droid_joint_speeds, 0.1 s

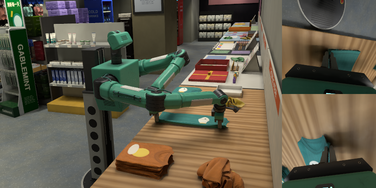R joints 90 23 -95 64 -73 72 -142, 742 -87 28, 0 34 -94, 1 -94 -34, 5. L joints 107 -9 -108 105 -71 85 -72, 355 -89 29, -1 35 -94, 0 94 35, 5. Torso joints 502. Base. Camera 891 -1685 727, -35 89 -30, 93 36 -5

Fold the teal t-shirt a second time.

[-0.01, 0.01, 0.00, 0.00, 0.00, 0.00, -0.01, 0.94, 0.00, 0.00, 0.00, 0.00, 0.00, 0.00, 0.00, 0.94, 0.000, 0.000, 0.000, 0.00]
